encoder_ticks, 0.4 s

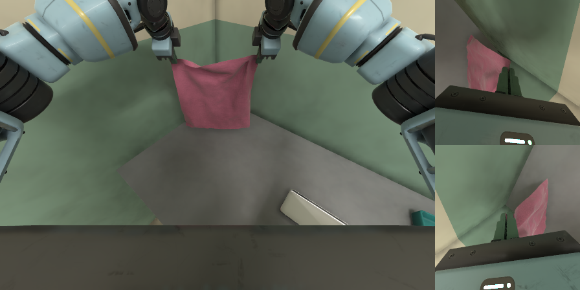R joints 117 19 -78 62 67 -80 -48, 716 -148 359, 56 1 -83, -83 -1 -56, 2. L joints 119 21 -83 64 69 -78 -46, 715 156 357, 57 0 -82, 82 0 57, 2. Torso joints 461. Base. Head 0 52. Camera 155 0 572, 62 0 -78, 0 -100 0
3380,2265,1157,2758,2806,1135,1502,2,3401,2285,1108,2778,2834,1160,1526,2,461,0,0,2048,2048,2636

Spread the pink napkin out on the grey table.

3379,2265,1157,2759,2806,1135,1503,0,3401,2285,1108,2779,2834,1160,1527,0,461,0,0,2048,2047,2636
